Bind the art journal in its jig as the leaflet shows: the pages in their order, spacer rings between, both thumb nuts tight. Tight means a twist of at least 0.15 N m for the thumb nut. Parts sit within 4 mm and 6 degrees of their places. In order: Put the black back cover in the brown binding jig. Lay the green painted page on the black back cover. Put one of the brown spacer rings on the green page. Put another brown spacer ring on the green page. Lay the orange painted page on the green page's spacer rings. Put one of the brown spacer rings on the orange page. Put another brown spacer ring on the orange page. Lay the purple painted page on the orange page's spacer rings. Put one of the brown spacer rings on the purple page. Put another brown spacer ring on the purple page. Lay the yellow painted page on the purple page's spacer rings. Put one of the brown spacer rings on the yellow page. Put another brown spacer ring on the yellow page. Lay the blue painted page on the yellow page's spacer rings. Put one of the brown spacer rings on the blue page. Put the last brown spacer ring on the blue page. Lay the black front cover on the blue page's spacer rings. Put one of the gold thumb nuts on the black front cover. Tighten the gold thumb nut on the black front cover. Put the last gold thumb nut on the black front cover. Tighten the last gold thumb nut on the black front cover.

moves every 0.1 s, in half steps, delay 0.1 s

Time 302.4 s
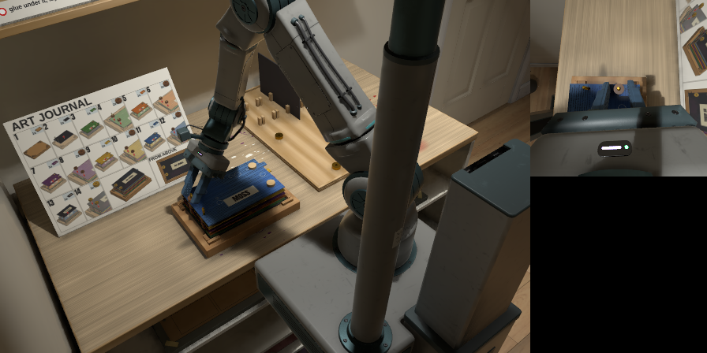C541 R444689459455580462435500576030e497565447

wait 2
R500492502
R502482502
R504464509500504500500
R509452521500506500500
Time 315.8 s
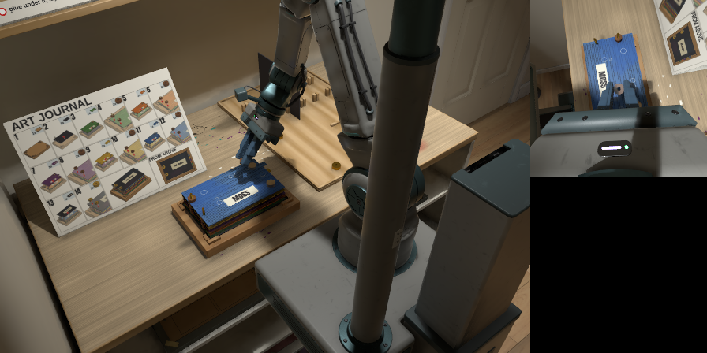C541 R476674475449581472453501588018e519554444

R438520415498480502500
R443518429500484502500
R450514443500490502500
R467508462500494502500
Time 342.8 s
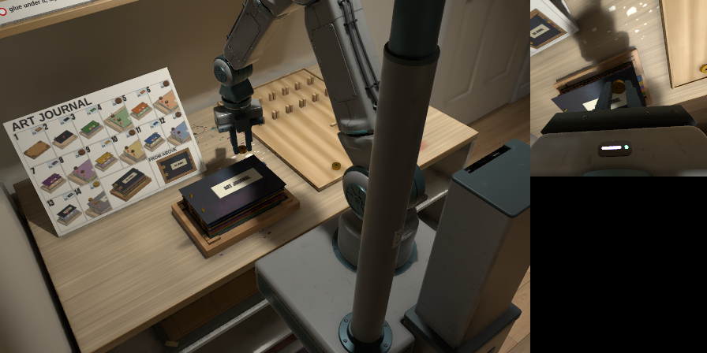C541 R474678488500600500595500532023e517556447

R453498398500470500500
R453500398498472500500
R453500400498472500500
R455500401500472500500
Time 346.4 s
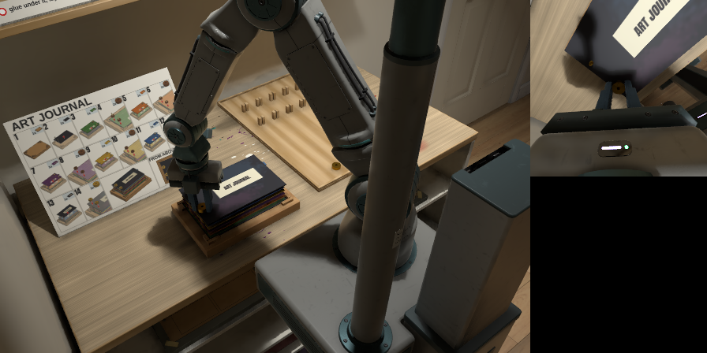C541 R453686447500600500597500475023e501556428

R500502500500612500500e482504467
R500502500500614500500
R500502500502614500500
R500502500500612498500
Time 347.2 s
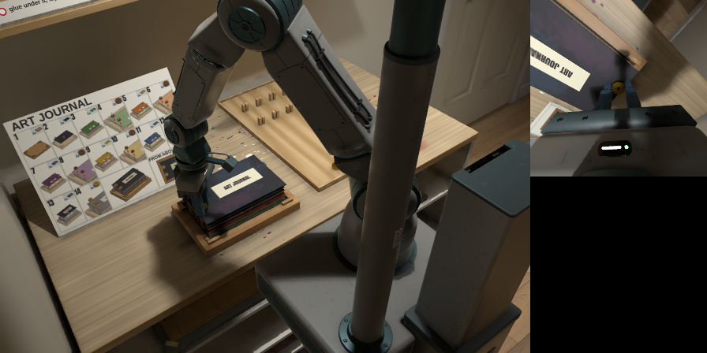C541 R453686447500600500477500403023e495557415

R500502502502612500500
R500502502502614500500
R500502502502614500500e478516458
R500502502502612500500
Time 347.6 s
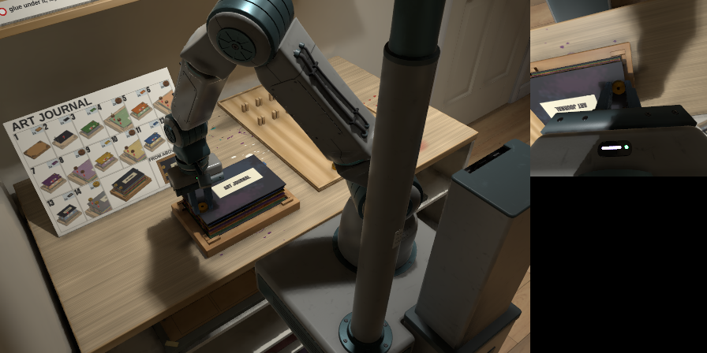C541 R453686447500600500408500461023e492559408

R500502502502612500500
R500502502502614498500
R500502502502614498500e475526452
R500502502502612500500
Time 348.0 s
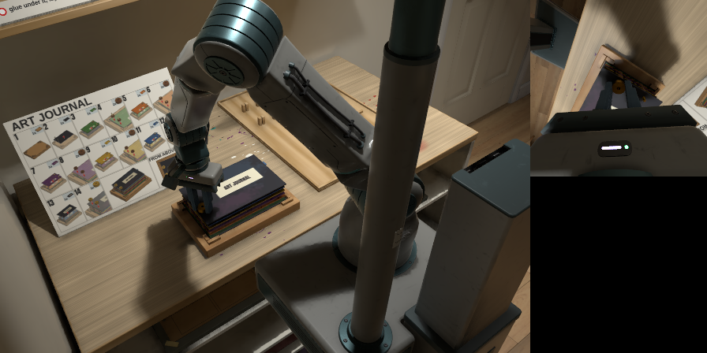C541 R453686447500600500409500542023e488563400

R500502502502612500500
R500502502502612498500e475532454
R500502502502612498500
R500502502502606500500
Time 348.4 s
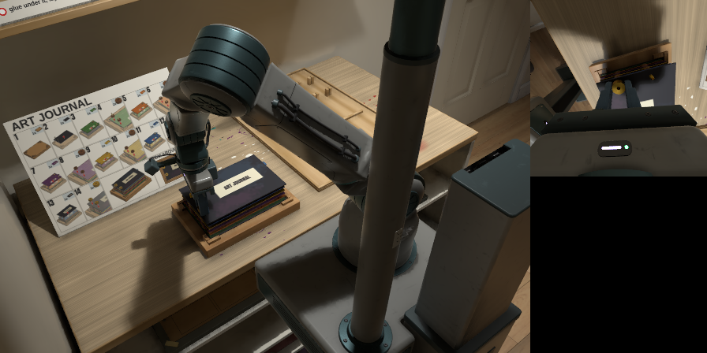C541 R453686447500600500469500595023e484568390

R500502502502568500500e485524471
hold
hold
hold
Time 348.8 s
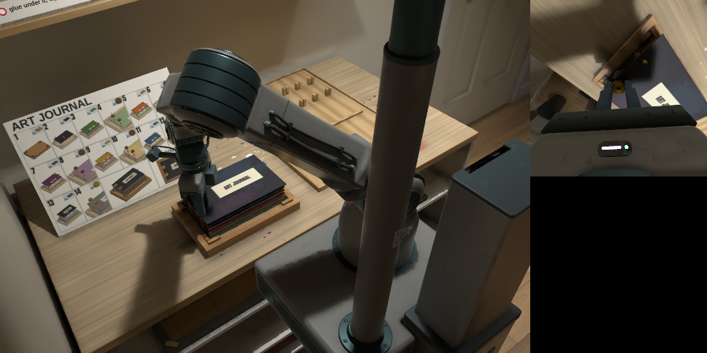C541 R453686447500600500509500600023e481573385

R500502502500456500515
R500502502500412500511
R500500500500394500500e518472537
R502498498500392500500
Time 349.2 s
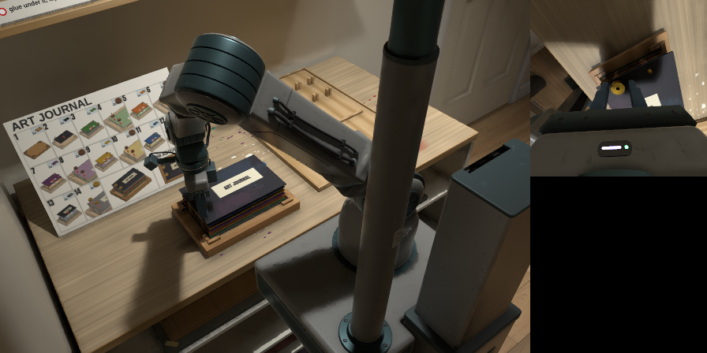C541 R453687447500600500469500595034e482570388

R500498498500392500500
R500500502498394500500
R500500502498394500500e517480537
R500500500500394500500
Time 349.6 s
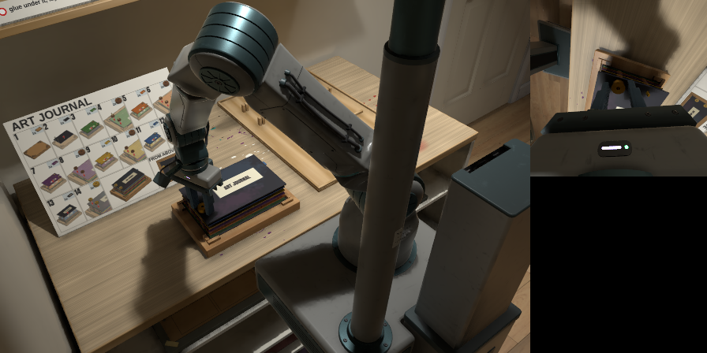C541 R453687447500600500416500554034e487564397

R500498498500394500500
R502498500498394500500
R502500502498394500500
R500500502500394500500
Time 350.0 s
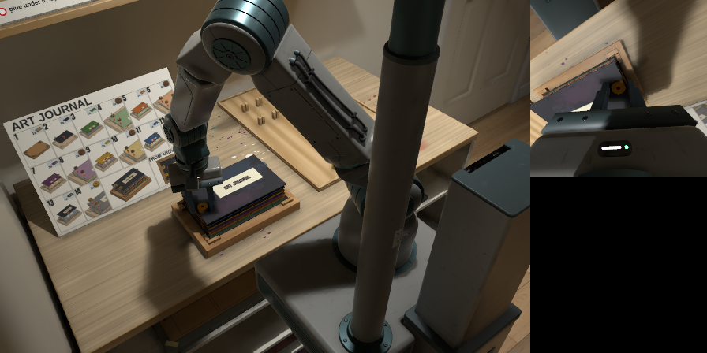C541 R453686447500600500402500478034e490560405

R500500500500394500500e512492528
R500498500498394500500
R500500498498394500500
R500500500500394500500
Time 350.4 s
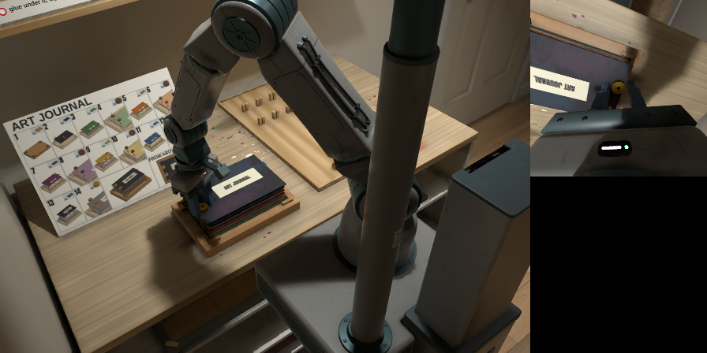C541 R453686447500600500455500411034e494558412

R500500500500394500500
R500498500500394500500
R500500502498394500500e512496526
R502500500498394500500
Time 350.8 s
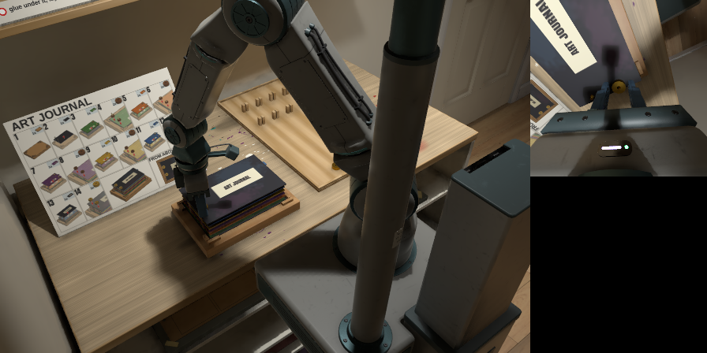C541 R453686447500600500531500405034e497557419

R500500500500394500500
R500498500500394500500
R500500500498394500500
R500500500498394500500
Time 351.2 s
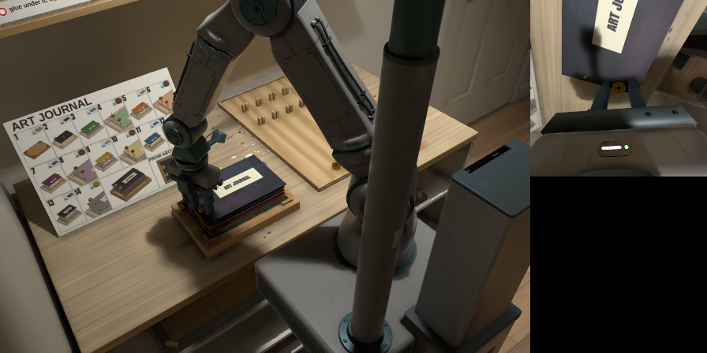C541 R453686447500600500589500455034e499556425

R500500500500394500500
R500498500500394502500e511500522
R500500500498394500500
R500500500498402500500
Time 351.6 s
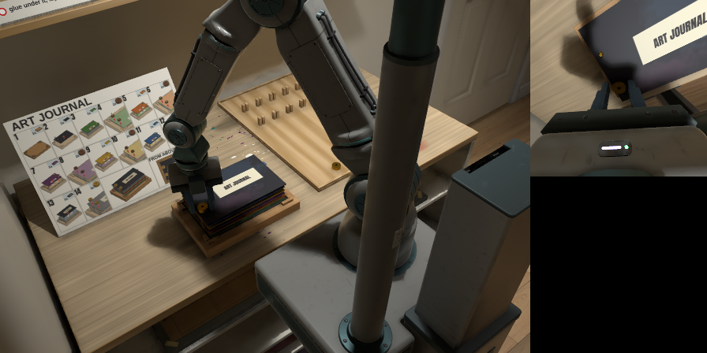C541 R453686447500600500595500531034e502556431

R500500502500438500500
R502500500500484500467
R502500498500542500500
R500500500500590500500
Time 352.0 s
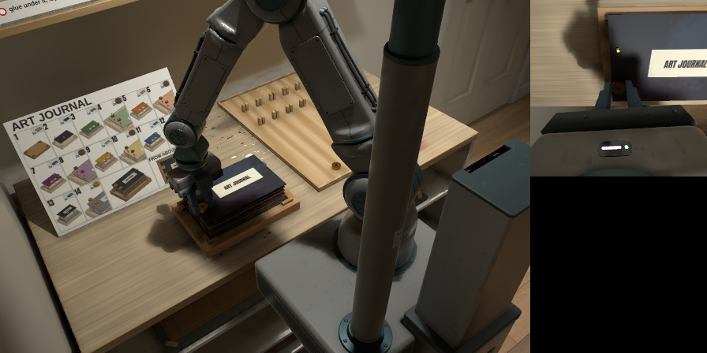C541 R453686447500600500578500563025e503557434

R500500500500610500500e486498466
R500500500502614500500
R500500500502614500500
R500500500500614500500
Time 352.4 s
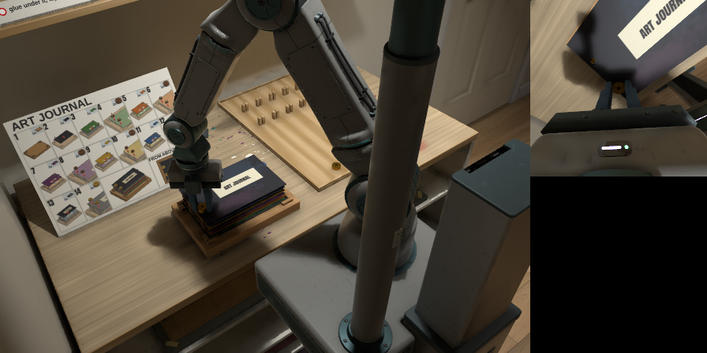C541 R453686447500600500599500485023e501556428

R500500500500614500500
R500502500502614500500
R500502500502612500500e484504465
R500502500500612500500
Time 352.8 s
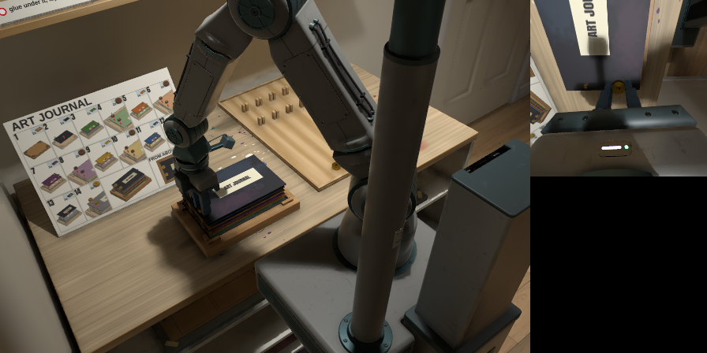C541 R453686447500600500563500422023e498556423

R500502500500614500500
R500502500502614498500
R500502500502614498500e481510461
R500502500502614500500
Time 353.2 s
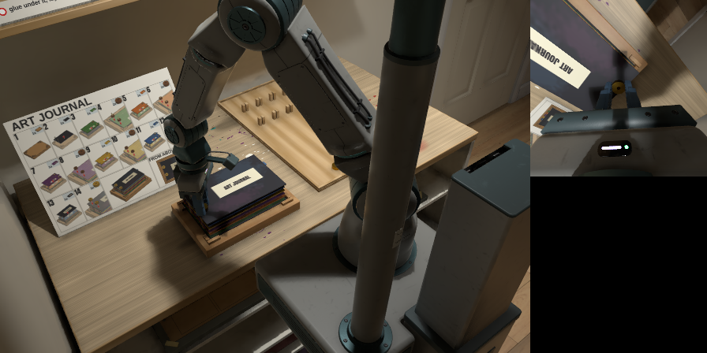C541 R453686447500600500474500403023e496557416

R500502500502614500500
R500502502500612500500
R500502502500612500500e479514460
R500502502502614500500
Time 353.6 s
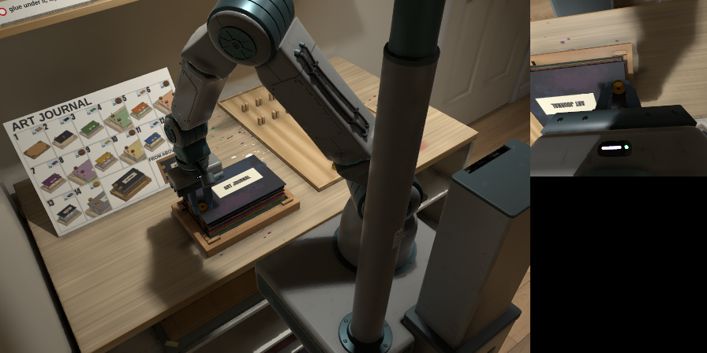C541 R453686447500600499411499454023e492559409

R500502502502614498500
R500502502502614498500
R500502502502614500500
R500502502502614500500
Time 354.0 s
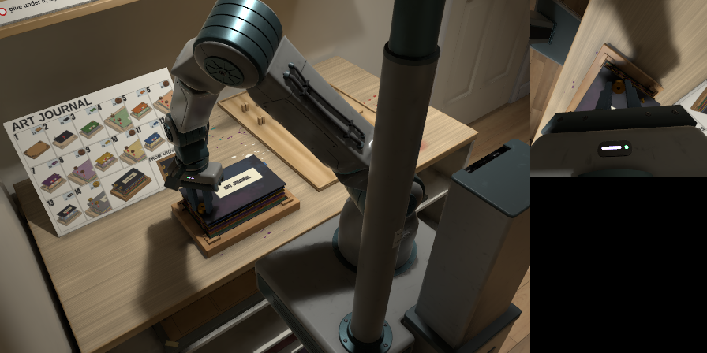C541 R453687447500600500403500526023e488563400

R500502502502614500500e475530452
R500502502502612500500
R500502502502612498500
R500502502502606498500
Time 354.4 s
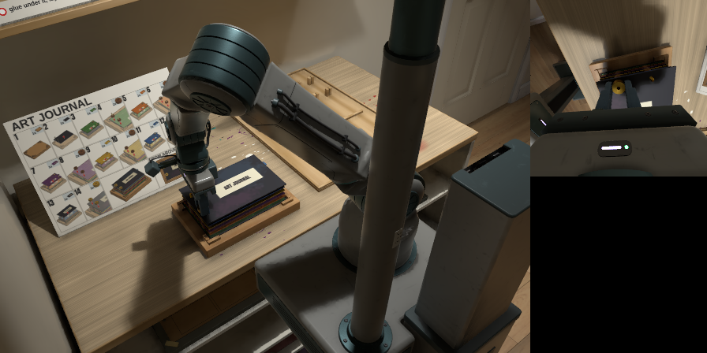C541 R453687447500600500463500593023e484568391

R500502502502568500500
hold
R500502502500504500500
hold
